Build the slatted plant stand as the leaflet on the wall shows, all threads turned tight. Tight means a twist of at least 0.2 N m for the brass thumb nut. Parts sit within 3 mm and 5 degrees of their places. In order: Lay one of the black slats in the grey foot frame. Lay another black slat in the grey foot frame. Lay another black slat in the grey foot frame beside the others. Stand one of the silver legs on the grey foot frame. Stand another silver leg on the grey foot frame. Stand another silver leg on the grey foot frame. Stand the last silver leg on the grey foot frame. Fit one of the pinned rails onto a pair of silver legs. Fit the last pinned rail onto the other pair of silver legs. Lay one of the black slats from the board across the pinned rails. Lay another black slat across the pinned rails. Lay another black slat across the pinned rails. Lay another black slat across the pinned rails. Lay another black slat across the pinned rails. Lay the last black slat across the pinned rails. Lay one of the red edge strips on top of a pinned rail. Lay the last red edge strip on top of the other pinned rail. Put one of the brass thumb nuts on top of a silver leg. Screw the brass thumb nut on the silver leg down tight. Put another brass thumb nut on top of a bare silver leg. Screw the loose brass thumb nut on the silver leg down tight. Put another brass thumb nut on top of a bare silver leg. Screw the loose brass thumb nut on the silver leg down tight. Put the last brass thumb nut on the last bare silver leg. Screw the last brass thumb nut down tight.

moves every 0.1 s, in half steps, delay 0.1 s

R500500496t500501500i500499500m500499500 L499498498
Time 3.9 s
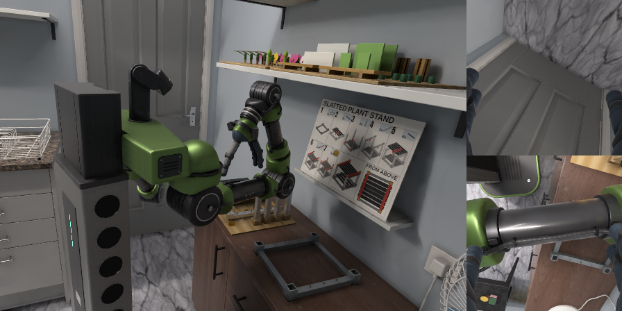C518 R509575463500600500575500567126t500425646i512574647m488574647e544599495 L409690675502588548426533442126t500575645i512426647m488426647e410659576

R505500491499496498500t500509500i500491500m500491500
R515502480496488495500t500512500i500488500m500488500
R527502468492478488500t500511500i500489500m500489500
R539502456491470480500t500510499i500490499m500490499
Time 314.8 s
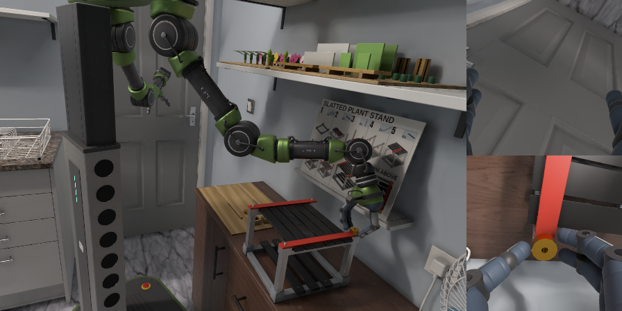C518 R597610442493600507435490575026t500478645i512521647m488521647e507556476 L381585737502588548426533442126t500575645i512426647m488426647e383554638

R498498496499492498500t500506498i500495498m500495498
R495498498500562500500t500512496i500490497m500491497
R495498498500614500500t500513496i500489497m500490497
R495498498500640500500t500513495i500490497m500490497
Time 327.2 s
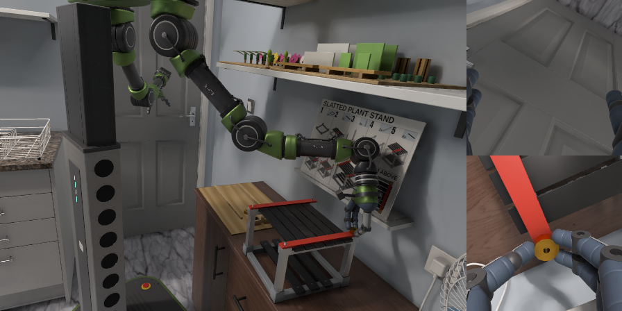C518 R597610441500600509503491600016t500483644i512516646m488517646e513551476 L381585737502588548426533442126t500575645i512426647m488426647e383554638

R497496499500540500500t500499500i500501500m500501500
Rt500498500i500502500m500502500
R497498499500496500500t500497500i500504500m500503500
R500498500500452500500t500496500i500504500m500504500
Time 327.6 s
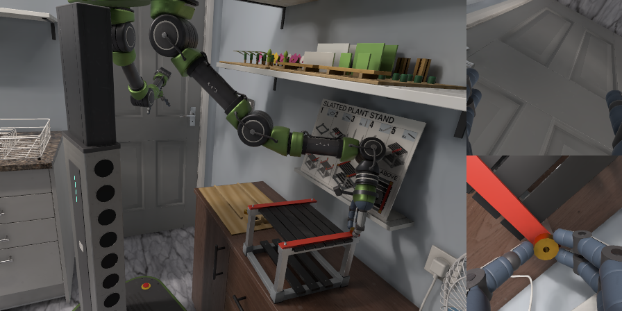C518 R597610441502600508526492596021t500480645i512519646m488519646e517546475 L381585737502588548426533442126t500575645i512426647m488426647e383554638

R502500499500404500500
R502500499500370500500t500497500i500503500m500503500
R500498500499356498500t500503501i500497501m500496500
R498496501499352498500t500503501
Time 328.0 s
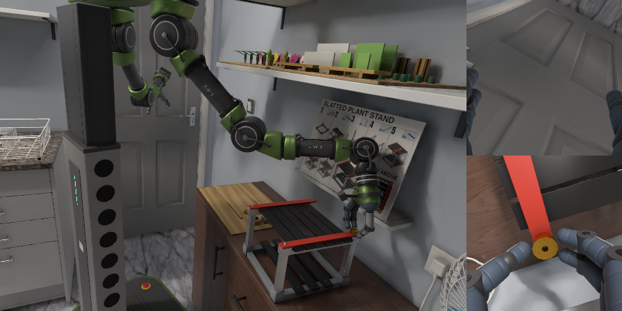C518 R598610441497600509473491596028t500477645i512522646m488522647e512551476 L381585737502588548426533442126t500575645i512426647m488426647e383554638

R498498501499360498500i500496500m500495500
R499498498499400498500t500501500m500498500
R499498498499452498500t500506497i500495498m500496498
R499498498499518498500t500514494i500490496m500491496
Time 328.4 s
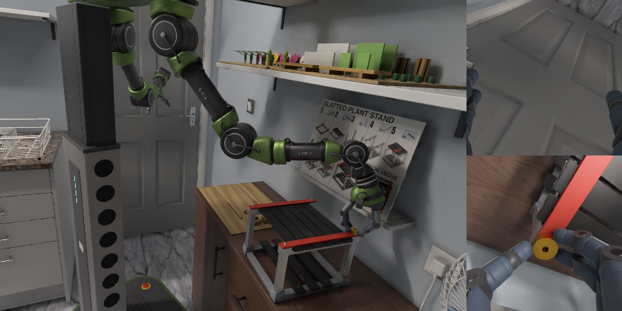C518 R598610441493600505416491554021t500480646i512518647m488518647e505557475 L381585737502588548426533442126t500575645i512426647m488426647e383554638

R497498497500566500500t500521491i500484494m500485494
R497498497500598500500t500522490i500482493m500483494
R497496497500608500500t500522489i500482492m500482492
R497496497499612498500t500522489i500481492
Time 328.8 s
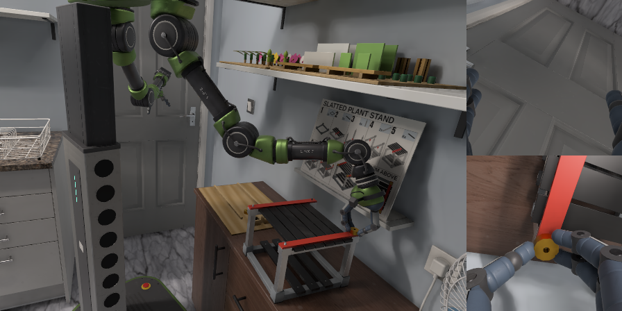C518 R598610441495600507441491580015t500483644i512516646m488516646e507556476 L382585737502588548426533442126t500575645i512426647m488426647e383554638

R497496497497612499500t500522490i500482493m500482493
R497496497498612501500
R497496497498606501500t500516493i500486495m500486495
R497496499498576501500t500506498i500495498m500495498
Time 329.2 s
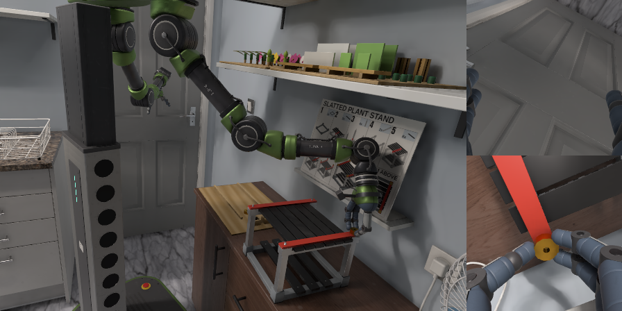C518 R597610441500600509502491600015t500484644i512516646m488516646e513551476 L381585737502588548426533442126t500575645i512426647m488426647e383554638

R497496499t500499500i500501500m500501500
R497496499500516500500t500498500i500502500m500502500
Rt500497500i500503500m500503500
Rt500497500i500503500m500503500
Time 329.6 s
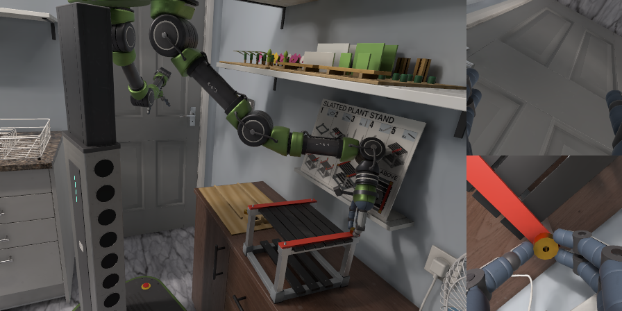C518 R597610441503600508527492596021t500481644i512518646m488518646e517546475 L381585737502588548426533442126t500575645i512426647m488426647e383554638

Ri500503500
Rt500499500
Rt500499500i500503500m500502500
Rt500498501m500503500
Rt500497501
R500498500500476500500i500502500
R500498500500436500500i500501501
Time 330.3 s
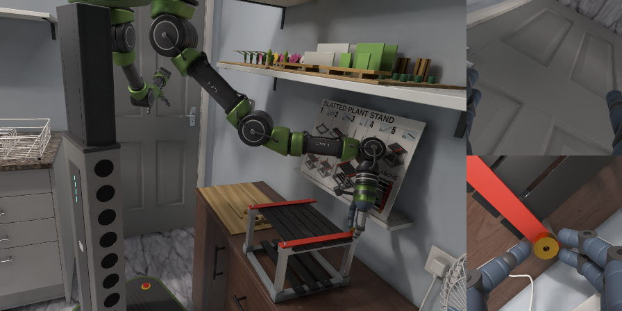C518 R597610441502600508528492596028t500477645i512523646m488523646e517546475 L381585737502588548426533442126t500575645i512426647m488426647e383554638

R501500502500398500500
R500498500500378500500t500499500
R500498500500372500500
R500498500499372498500
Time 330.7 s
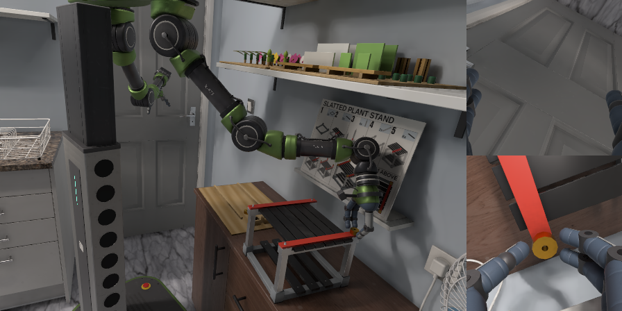C518 R598610441498600509480491598031t500476645i512524647m488523646e512552476 L381585737502588548426533442126t500575645i512426647m488426647e383554638

R500498500499394498500
R499498498499434498500
R499498498499472498500t500508501i500491500m500493501
R497498499t500511501i500488500m500489501
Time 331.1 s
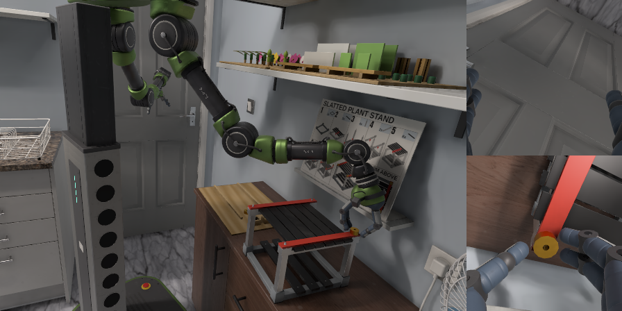C518 R598610441493600505424492565031t500475645i512524647m488523646e506557475 L381585737502588548426533442126t500575645i512426647m488426647e383554638

Rt500506500i500495499m500495500
R497498499t500506497i500494498m500495498
Rt500514492i500487494m500490495
Rt500517492i500485494m500488495
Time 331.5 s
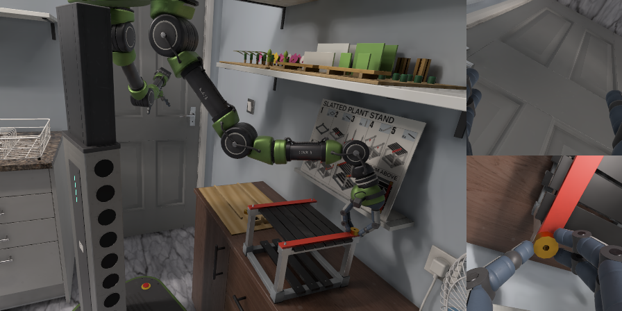C518 R598610441494600505423492564019t500482646i512518647m488517647e505557475 L381585737502588548426533442126t500575645i512426647m488426647e383554638

R497496499500514500500t500517492i500483493m500487495
R497496499500540500500i500483494
R497496497500564500500
R497496497500578500500t500518493i500483494m500487495
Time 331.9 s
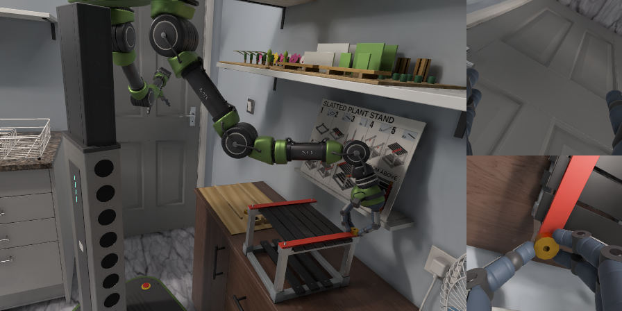C518 R598610441494600506429492570015t500484644i512517646m488515646e506557476 L381585737502588548426533442126t500575645i512426647m488426647e383554638

R497496497500582500500t500520491i500481492m500485494
R497496497500582500500t500523489i500479491m500483493
R497496497500568500500t500524488m500482492
R497496499498544501500i500478491
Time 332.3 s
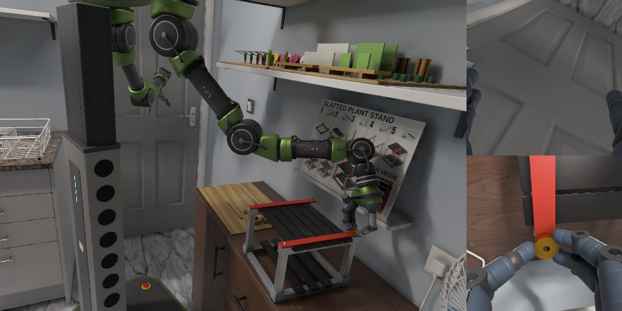C518 R598610441498600509473491596015t500484644i512516646m488515646e511552476 L381585737502588548426533442126t500575645i512426647m488426647e383554638

hold
hold
hold
hold
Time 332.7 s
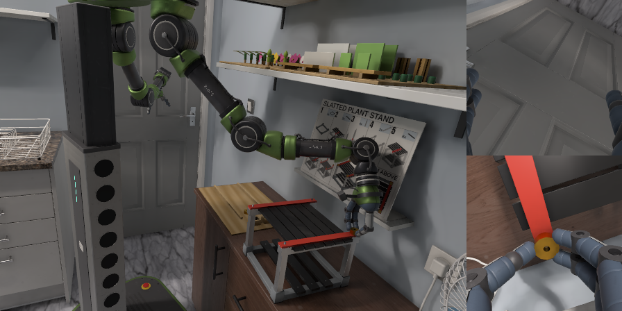C518 R598610441498600508485492599015t500484644i512516646m488515646e512551476 L381585737502588548426533442126t500575645i512426647m488426647e383554638

hold
hold
R498494501
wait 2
Rt500518492i500483493m500486495
Rt500506498i500494498m500495499
Rt500499500i500501500m500501500
Rt500498500i500502500m500502500
Rt500497500i500503500m500503500
Rt500497500i500504500m500504500
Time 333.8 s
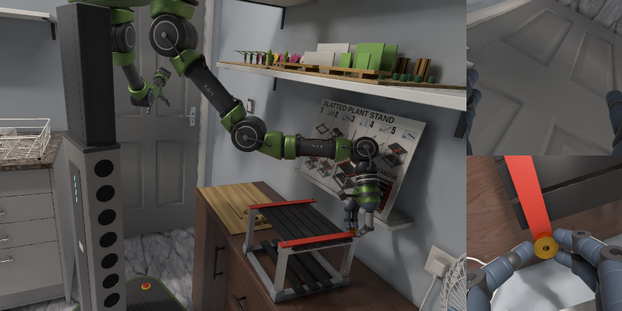C518 R598610441498600508486492599019t500481644i512518647m488517646e513551476 L381585737502588548426533442126t500575645i512426647m488426647e383554638

Rt500495500i500506499m500505500
Rm500505500
Rt500497501i500503500
hold
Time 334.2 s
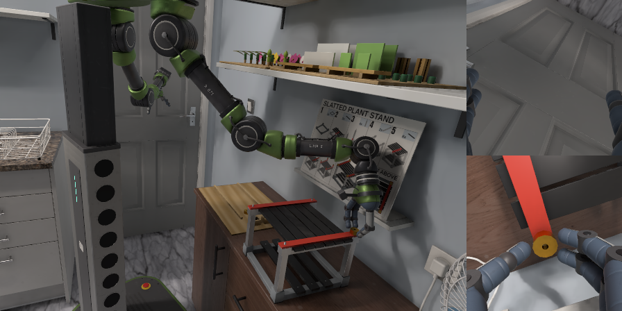C518 R598610441498600508486492599030t500476645i512524646m488522646e513551476 L381585737502588548426533442126t500575645i512426647m488426647e383554638

hold
hold
Ri500499500
hold
R497500499
R497500497
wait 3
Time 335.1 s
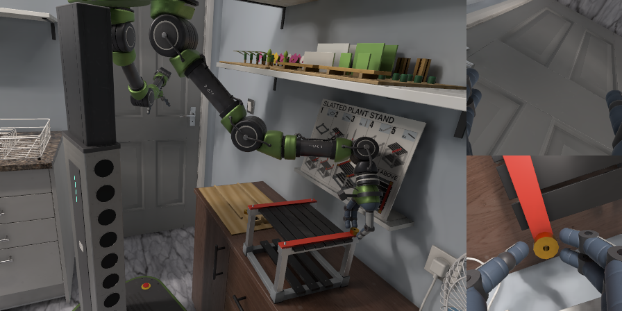C518 R598610441498600508486492599031t500475645i512524647m488523646e513551476 L381585737502588548426533442126t500575645i512426647m488426647e383554638

R497482499
R497466503t500501500
R490458516500496500500t500504499i500497499m500498500
R481462535500494500500t500501500i500499500m500501500
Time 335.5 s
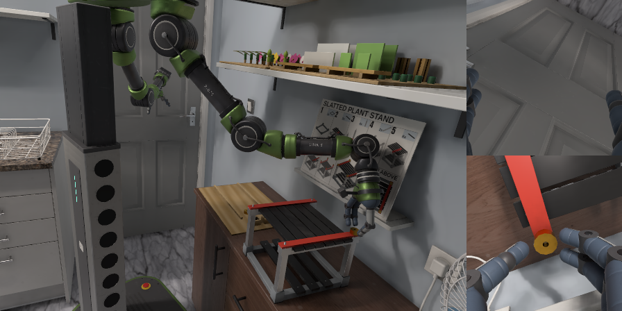C518 R598606442498600508486492599030t500476645i512523647m488523646e512552476 L381585737502588548426533442126t500575645i512426647m488426647e383554638

R464466567499488498500i500499500m500499500
R450468593499484498500
R441474611499480498500
R434480616498480501500
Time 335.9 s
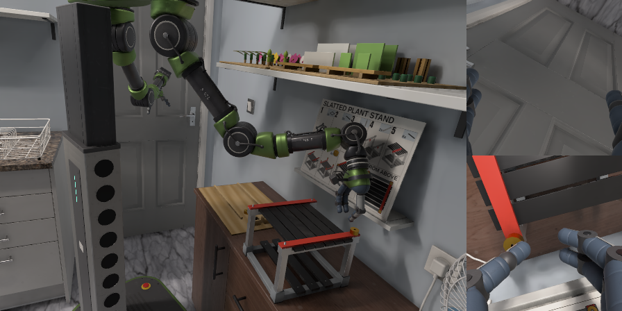C518 R592601453499600507479493597029t500477645i512523646m488523646e506558481 L381585737502588548426533442126t500575645i512426647m488426647e383554638

R430490617498478501500
R430496616498478501500
R429506614500478500500
R428512612500478500500
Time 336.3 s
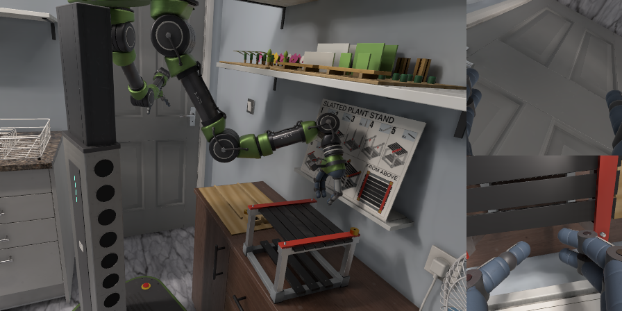C518 R580599473498600505466495594029t500477645i512523646m488522646e494567490 L381585737502588548426533442126t500575645i512426647m488426647e383554638

R424520609500478500500
R424524607500478500500
R422532604500478500500
R423540601500478500500
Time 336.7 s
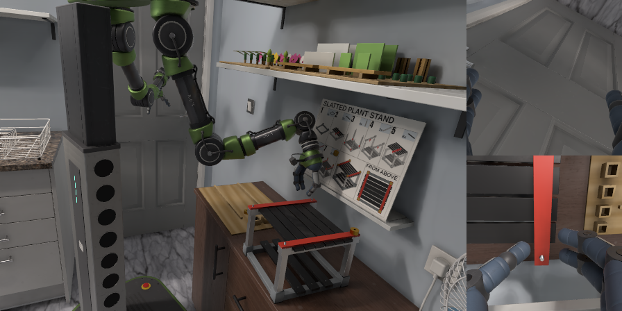C518 R568603492498600504454495589029t500477645i512523646m488522646e481573496 L381585737502588548426533442126t500575645i512426647m488426647e383554638

R422550595497476499500
R422558590499476498500
R423568586499476498500
R423574581500476500500
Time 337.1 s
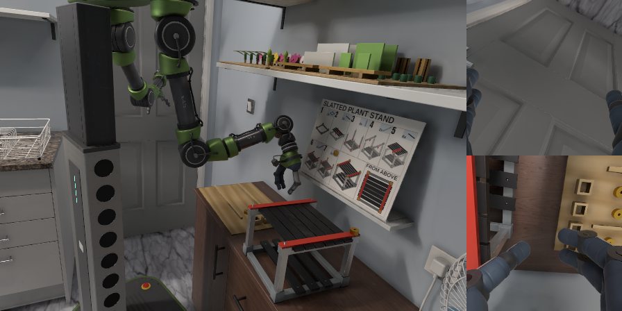C518 R555612509499600502442497582029t500477645i512523646m488522646e467576498 L381585737502588548426533442126t500575645i512426647m488426647e383554638

R424578579500476500500
R424580574500476500500
R426584573499476498500
R427586571499476498500
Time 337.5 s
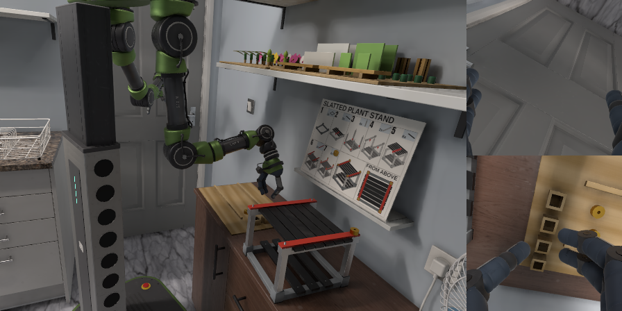C518 R540627525499600501430499571029t500477645i512523646m488522646e453578495 L381585737502588548426533442126t500575645i512426647m488426647e383554638

R429586570499478498500
R430584567502478499500
R438576561502480499500
R448566550502482499500
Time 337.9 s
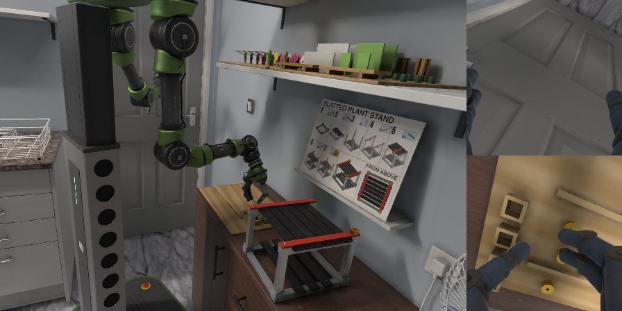C518 R530640536500600500422500563029t500477645i512523646m488522646e449578493 L381585737502588548426533442126t500575645i512426647m488426647e383554638

R466548531
R482532515
R495516502
hold
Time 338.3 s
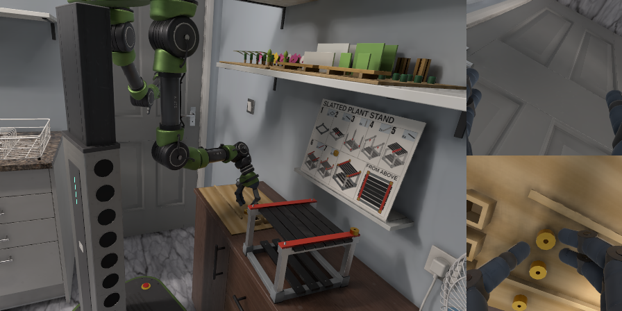C518 R524648541500600500418500558029t500477645i512523646m488522646e448578492 L381585737502588548426533442126t500575645i512426647m488426647e383554638

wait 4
R501500497
R503500497
hold
hold
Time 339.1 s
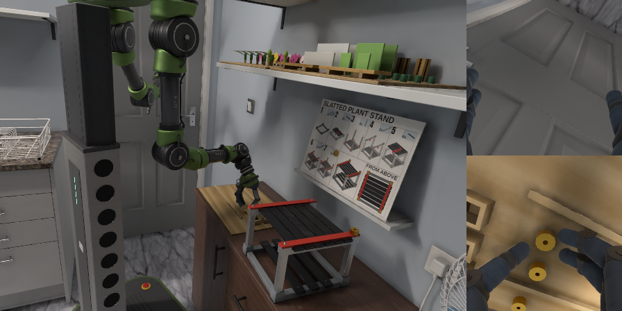C518 R524649541500600501418500558029t500477645i512523646m488522646e448578492 L381585737502588548426533442126t500575645i512426647m488426647e383554638

hold
R503510503
R506520508
R508528507
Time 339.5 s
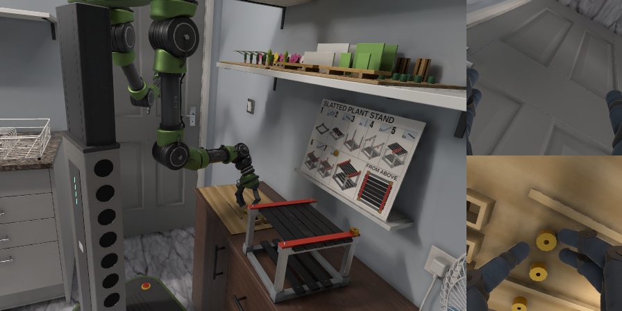C518 R525650542500600500418500558029t500477645i512523646m488522646e449578493 L381585737502588548426533442126t500575645i512426647m488426647e383554638

R505528506
R503528501
R499524498
R501516497500500500500
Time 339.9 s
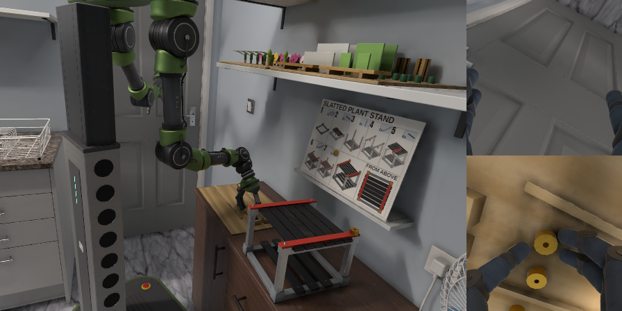C518 R525654543500600500418500558029t500477645i512523646m488522646e450578495 L381585737502588548426533442126t500575645i512426647m488426647e383554638

hold
R501502497
hold
Rt500504500i500496500m500497500
Rt500505500i500495500m500496500
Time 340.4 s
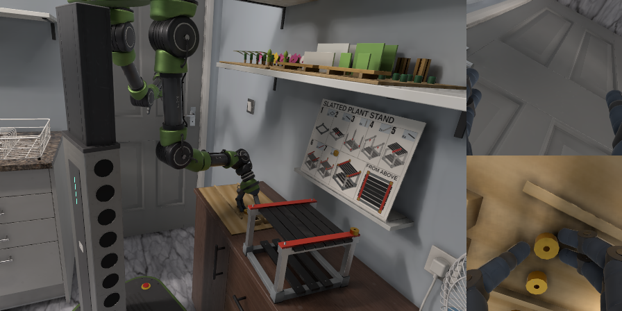C518 R526656543500600500418500558029t500477645i512522646m488522646e451578495 L381585737502588548426533442126t500575645i512426647m488426647e383554638

Rm500496500
Rt500504500i500495500m500496500
Rt500501500i500499500m500501500
Rt500509497i500493498m500494498
Rt500518492i500487495m500487495
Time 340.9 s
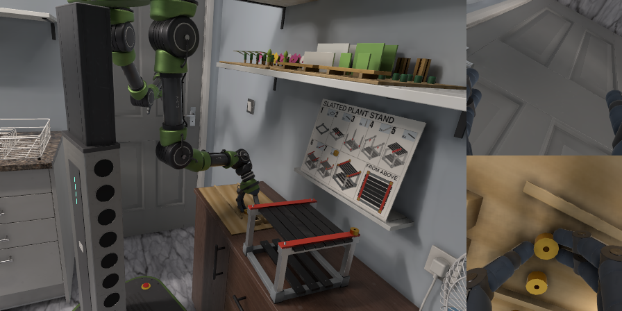C518 R525656543500600500418500558020t500481646i512518647m488519646e451578495 L381585737502588548426533442126t500575645i512426647m488426647e383554638

Rt500519491i500486494m500485495
Rt500511495i500490496m500490497
hold
Rm500489496
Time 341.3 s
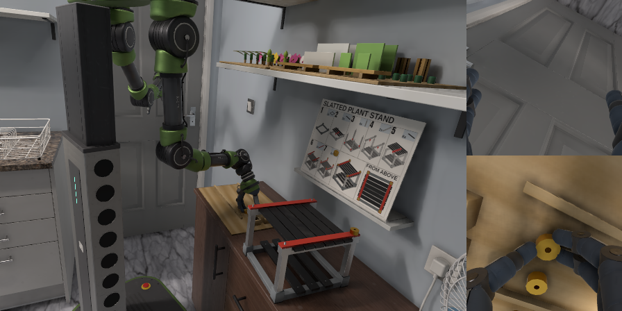C518 R525656543500600500418500558016t500484644i512517646m488518646e451578495 L381585737502588548426533442126t500575645i512426647m488426647e383554638

hold
hold
R499484498
R503468497
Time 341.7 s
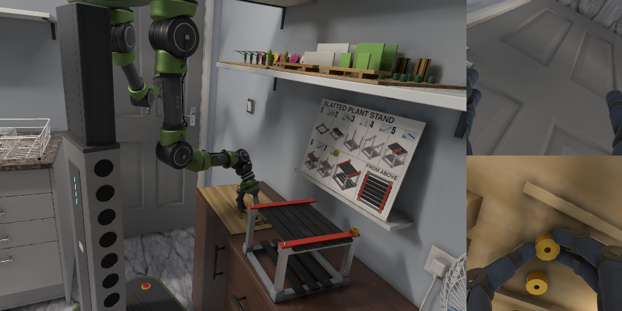C518 R525656543500600500418500558016t500484644i512517646m488518646e451578495 L381585737502588548426533442126t500575645i512426647m488426647e383554638

R511456486
R526448475
R544438458
R560426444502498499500
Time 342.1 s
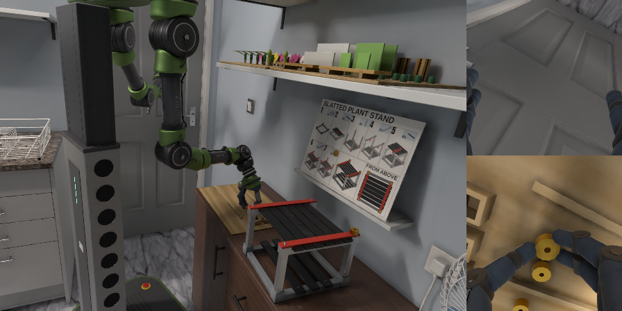C518 R528649541500600500418500558016t500484644i512517646m488518646e450578494 L381585737502588548426533442126t500575645i512426647m488426647e383554638

R571420435501498497500t500514494i500488495m500487495
R575416433t500516493i500486494m500485494
R575416433499498498500t500518492i500485494m500484494
R577416432499498498500i500485494m500483494
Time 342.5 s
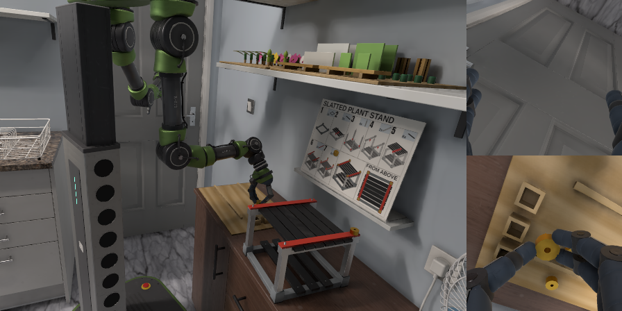C518 R538637532501600501418500557016t500484644i512516646m488518646e451578494 L381585737502588548426533442126t500575645i512426647m488426647e383554638

R576418430498498496500
R578420429500498496500
R577422428499496494500
R579424427
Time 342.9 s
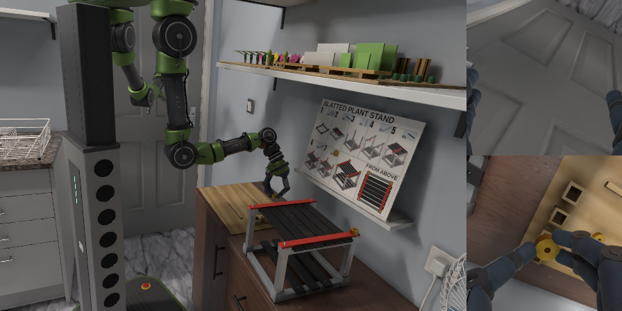C518 R553621519502600501417501556015t500484644i512516646m488517646e459578497 L381585737502588548426533442126t500575645i512426647m488426647e383554638

R581428426
R583432427499498498500
R587440425498498501500
R588450429498498505500t500514494i500487495m500486494
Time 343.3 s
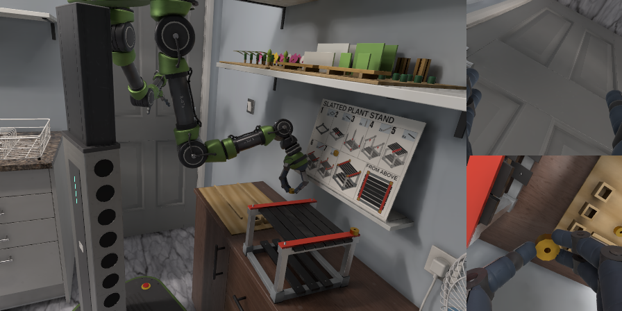C518 R565610508504600501416503555015t500484644i512516646m488517646e467576498 L381585737502588548426533442126t500575645i512426647m488426647e383554638

R577462438499498507500t500510497i500490497m500489496
R562476452
R537490470499498503500t500511496
R517500484
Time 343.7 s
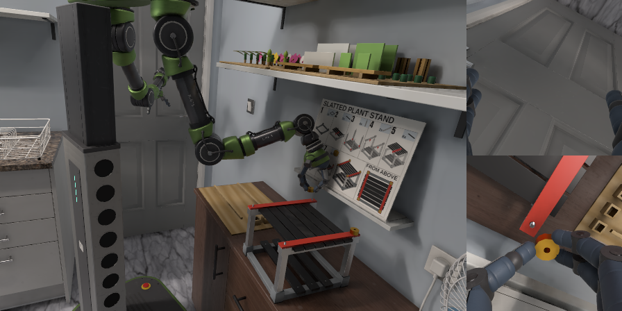C518 R580603497500600500416500554016t500483645i512516646m488517646e483572497 L381585737502588548426533442126t500575645i512426647m488426647e383554638

R502504495500500500500i500491497
Rt500511496m500490496
Ri500492497
hold
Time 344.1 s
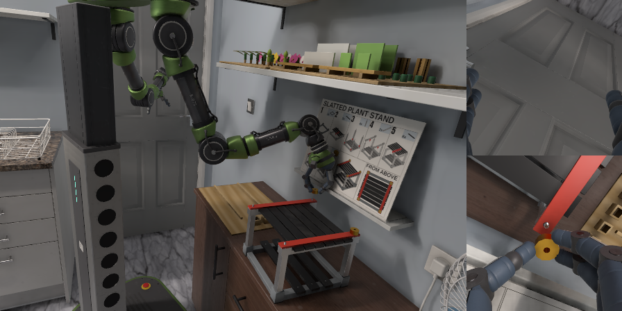C518 R581604496500600500415500553016t500483644i512516646m488517646e484572497 L381585737502588548426533442126t500575645i512426647m488426647e383554638

hold
hold
R493506490501500502500
R490514483
R486520480502500504500
